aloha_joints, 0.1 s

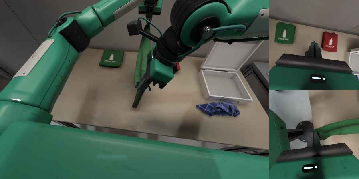R joints 115 30 -88 131 -65 64 11, 333 15 1203, -6 39 -92, 100 2 -6, 2. L joints 91 9 -71 63 -124 88 50, 812 22 1201, 53 1 -85, 1 -100 0, 3. Torso joints 695. Base. Head 8 55. Camera 128 10 1474, 56 8 -82, 14 -99 0
[1.593, 0.151, -1.235, 1.097, -2.160, 1.531, 0.877, 0.03, 2.014, 0.521, -1.531, 2.289, -1.131, 1.113, 0.188, 0.02, 0.695, 0.000, 0.000, 0.000, 0.139, 0.960]

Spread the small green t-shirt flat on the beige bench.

[1.593, 0.151, -1.235, 1.097, -2.160, 1.530, 0.877, 0.00, 2.014, 0.522, -1.531, 2.289, -1.130, 1.114, 0.188, 0.01, 0.695, 0.000, 0.000, 0.000, 0.138, 0.960]
